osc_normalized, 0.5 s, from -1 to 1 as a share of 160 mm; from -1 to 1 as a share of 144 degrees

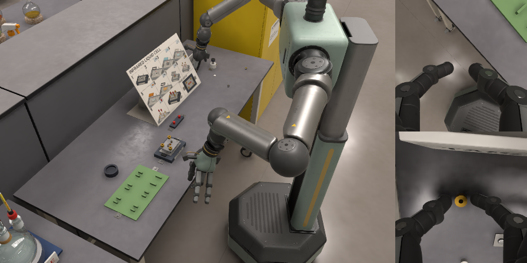R 502 -546 19, 18 -5 -98, -25 -97 0, 22, tips 0 -20 145, 23 100 132, 0 19 147, -23 103 129. L 446 373 135, 40 15 -90, 34 -94 -1, 17, tips 0 18 145, 23 -102 129, 0 -17 146, -23 -102 129. Base. Camera 368 1210 1146, 5 -74 -67, -100 -7 0

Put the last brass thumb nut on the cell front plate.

[0.000, 0.000, 0.000, 0.000, 0.000, 0.000, 1.00, 0.000, 0.052, 0.000, 0.000, -0.006, 0.006, 0.000, -0.051, -0.001, 0.000, 0.000, 0.000, -0.001, 0.002, 0.000, 0.000, 0.000, 0.000, 0.72, 0.000, 0.000, 0.000, 0.000, 0.000, 0.000, 0.000, 0.000, 0.000, 0.000, 0.000, 0.000, 0.000, 0.000, 0.000]
